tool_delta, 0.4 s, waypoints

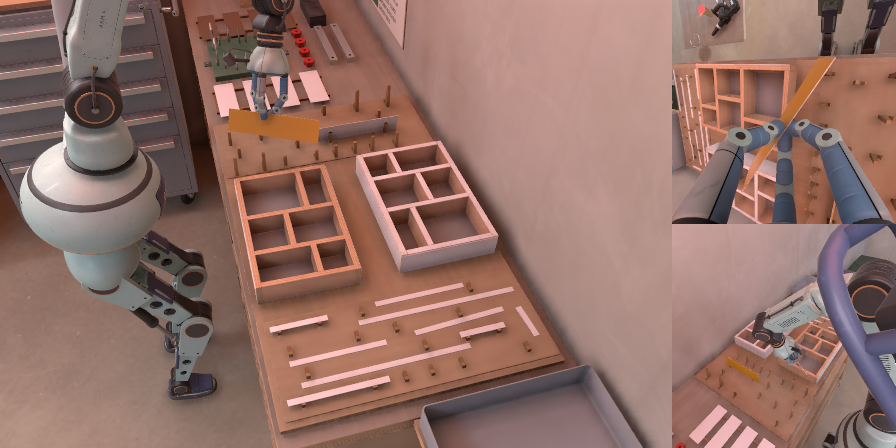R -167 878 1206, -10 88 -46, 22 47 86, 0, tips 0 -8 147, 6 5 146, -6 5 146. Base. Camera 1079, 0 72 70, 100 0 0

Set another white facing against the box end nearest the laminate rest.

R500523576505474452500t498511494i490492493m508493495 B500500500
